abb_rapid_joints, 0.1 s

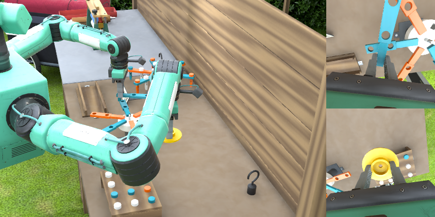R joints 132 76 -114 121 -74 99 -106, 439 -394 258, 1 0 -100, -50 -87 -1, 42. L joints 96 29 -90 106 95 -91 36, 537 70 167, 0 0 -100, -65 -76 0, 17. Torso joints 593. Base. Camera -304 -1392 1038, 51 71 -49, 81 -58 1
T_ROB_R: MoveAbsJ [132.0,76.4,-114.1,121.5,-73.7,98.7,-105.8], vmax, fine, tool0;
T_ROB_R: g_MoveTo 42.4;
T_ROB_L: MoveAbsJ [95.7,29.1,-90.3,105.5,95.4,-90.9,35.9], vmax, fine, tool0;
T_ROB_L: g_MoveTo 16.8;
Set_torso [592.6];
Set_base [0.0,0.0,0.0];

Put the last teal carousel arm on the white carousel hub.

T_ROB_R: MoveAbsJ [132.1,76.4,-114.0,121.5,-73.6,98.8,-105.8], vmax, fine, tool0;
T_ROB_R: g_MoveTo 32.5;
T_ROB_L: MoveAbsJ [95.6,20.2,-90.0,100.3,95.1,-90.5,35.5], vmax, fine, tool0;
T_ROB_L: g_MoveTo 0.0;
Set_base [-0.1,0.0,0.0];
